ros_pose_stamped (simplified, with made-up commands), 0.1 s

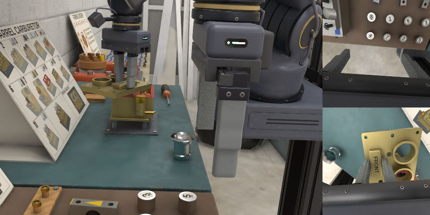R 387 107 933, 0 0 -100, 80 -60 0, 25. L 260 587 988, 0 0 -100, 0 -100 0, 110. Base. Camera 331 936 1128, -4 -95 -30, -100 3 5
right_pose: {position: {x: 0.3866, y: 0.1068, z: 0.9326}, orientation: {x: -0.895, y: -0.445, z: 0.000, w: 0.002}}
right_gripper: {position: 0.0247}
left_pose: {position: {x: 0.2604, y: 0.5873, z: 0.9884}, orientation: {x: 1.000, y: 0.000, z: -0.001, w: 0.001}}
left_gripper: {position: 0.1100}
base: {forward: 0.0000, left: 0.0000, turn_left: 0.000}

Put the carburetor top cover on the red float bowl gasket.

right_pose: {position: {x: 0.3728, y: 0.0693, z: 0.9439}, orientation: {x: -0.857, y: -0.516, z: 0.001, w: 0.002}}
right_gripper: {position: 0.0002}
left_pose: {position: {x: 0.2603, y: 0.5873, z: 0.9884}, orientation: {x: 1.000, y: 0.000, z: -0.001, w: 0.000}}
base: {forward: 0.0000, left: 0.0002, turn_left: 0.000}
